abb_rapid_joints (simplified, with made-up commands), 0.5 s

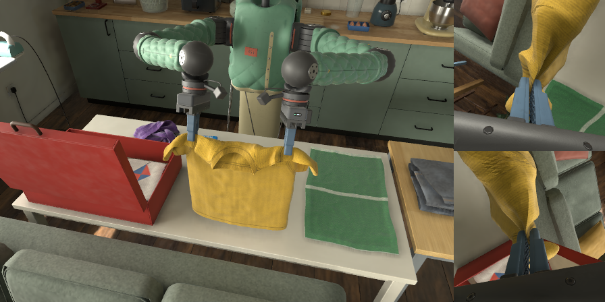R joints 101 19 -80 61 78 -90 -38, 1046 -75 1182, 37 0 -93, 91 -18 37, 4. L joints 103 27 -83 64 81 -89 -43, 1047 187 1180, 37 0 -93, -91 -18 -37, 4. Torso joints 578. Base. Camera 1752 171 1739, -76 -16 -64, -21 98 1
T_ROB_R: MoveAbsJ [101.4,18.6,-79.7,61.1,77.7,-90.4,-38.4], v10, fine, tool0;
T_ROB_R: g_MoveTo 3.9;
T_ROB_L: MoveAbsJ [102.6,26.9,-82.6,64.1,80.7,-88.8,-43.0], v10, fine, tool0;
T_ROB_L: g_MoveTo 3.8;
Set_torso [577.5];
Set_base [0.0,0.0,0.0];

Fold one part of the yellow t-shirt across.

T_ROB_R: MoveAbsJ [99.6,22.9,-81.2,69.9,77.6,-89.1,-33.6], v100, fine, tool0;
T_ROB_R: g_MoveTo 0.0;
T_ROB_L: MoveAbsJ [100.5,30.1,-82.9,72.3,79.7,-87.8,-38.0], v100, fine, tool0;
T_ROB_L: g_MoveTo 0.0;
